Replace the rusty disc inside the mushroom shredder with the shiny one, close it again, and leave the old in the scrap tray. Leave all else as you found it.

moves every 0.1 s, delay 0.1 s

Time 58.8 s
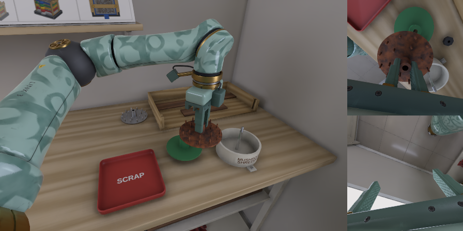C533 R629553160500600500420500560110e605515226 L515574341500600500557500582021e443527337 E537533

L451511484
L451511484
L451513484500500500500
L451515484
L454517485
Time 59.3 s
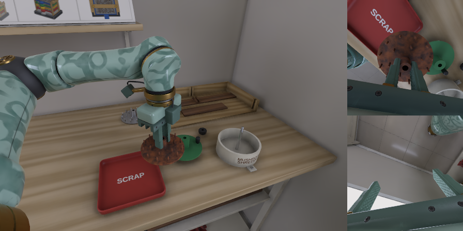C533 R629553160500600500420500560110e605515226 L486581332501600501557499582021e411535330 E537533

L458519486
L468516489
L479510493
L489505496
L496501498
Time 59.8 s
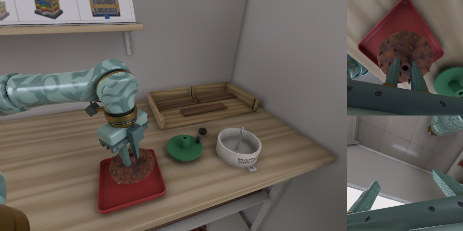C533 R629553160500600500420500560110e605515226 L469589326501600500557499582021e396542320 E537533

hold
hold
L499512498
L497524496
L497525497
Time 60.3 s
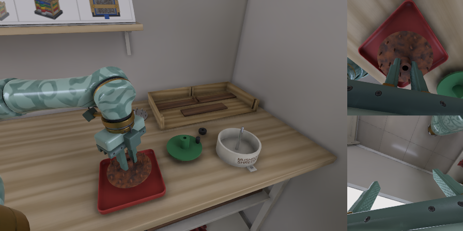C533 R629553160500600500420500560110e605515226 L467595325500600500557500582021e395543320 E537533

L499520498
L500515499
L500509500
L500504500
hold
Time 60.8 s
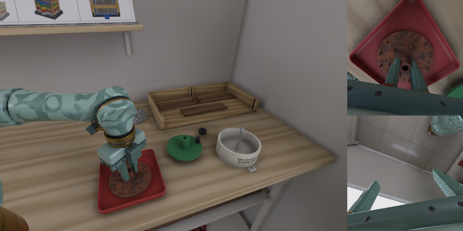C533 R629553160500600500420500560110e605515226 L467601325500600500557500582021e395545320 E537533

hold
L500500500500500500500
hold
hold
hold
L500499500
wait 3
L500499499500500500512
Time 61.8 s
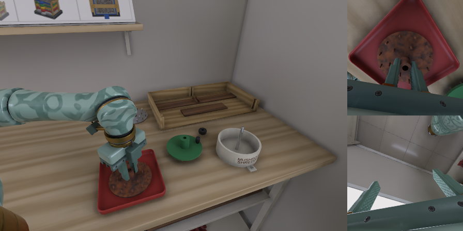C533 R629553160500600500420500560110e605515226 L467601325500600500557500582021e395545319 E537533

hold
hold
L499500500
hold
L499494500
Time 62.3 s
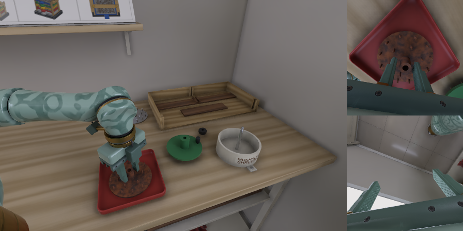C533 R629553160500600500420500560110e605515226 L467601325500600500557500582033e395545319 E537533

L500483499
L499476503
L498475510
L497482521
L495493532
